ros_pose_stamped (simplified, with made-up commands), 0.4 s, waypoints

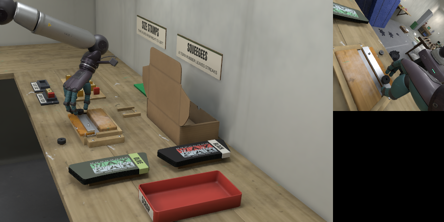R 585 42 67, 0 -1 -100, -68 -73 0, 40, tips 15 19 125, 24 74 125, 6 74 125, -10 40 66, -21 39 60. Base. Camera 684 -1385 631, 14 92 -37, 99 -13 4
pose: {position: {x: 0.5847, y: 0.0423, z: 0.0670}, orientation: {x: 0.931, y: -0.365, z: 0.001, w: 0.003}}
gripper: {position: 0.0398}
thumb: {thumb_x: 0.0152, thumb_y: 0.0192, thumb_z: 0.1245}
index: {index_x: 0.0236, index_y: 0.0741, index_z: 0.1252}
middle: {middle_x: 0.0060, middle_y: 0.0739, middle_z: 0.1249}
ring: {ring_x: -0.0102, ring_y: 0.0400, ring_z: 0.0658}
little: {little_x: -0.0212, little_y: 0.0392, little_z: 0.0596}
base: {forward: 0.0000, left: 0.0000, turn_left: 0.000}

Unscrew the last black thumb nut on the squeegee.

pose: {position: {x: 0.5849, y: 0.0424, z: 0.0649}, orientation: {x: 0.931, y: -0.364, z: 0.000, w: 0.002}}
gripper: {position: 0.0399}
thumb: {thumb_x: 0.0153, thumb_y: 0.0187, thumb_z: 0.1246}
middle: {middle_x: 0.0060, middle_y: 0.0737, middle_z: 0.1248}
ring: {ring_x: -0.0103, ring_y: 0.0401, ring_z: 0.0653}
little: {little_x: -0.0215, little_y: 0.0392, little_z: 0.0590}
base: {forward: -0.0001, left: 0.0000, turn_left: 0.000}
